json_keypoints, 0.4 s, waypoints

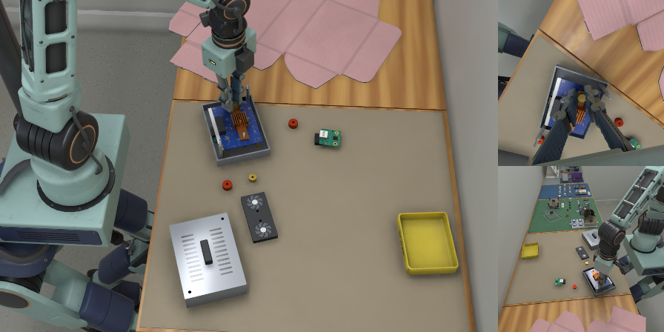R 317 220 60, 0 0 -100, 62 79 0, 15. Base. Camera 417 -712 1176, -4 56 -82, 100 6 -1
{"arm": {"points": [316.2, 219.1, 180.3, 305.7, 205.8, 60.2, 327.4, 233.5, 60.4]}, "base": [0.0, 0.0, 0.000]}

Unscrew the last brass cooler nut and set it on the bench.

{"arm": {"points": [315.9, 218.3, 180.3, 302.7, 197.6, 60.2, 329.6, 239.9, 60.4]}, "base": [-0.2, 0.0, 0.000]}
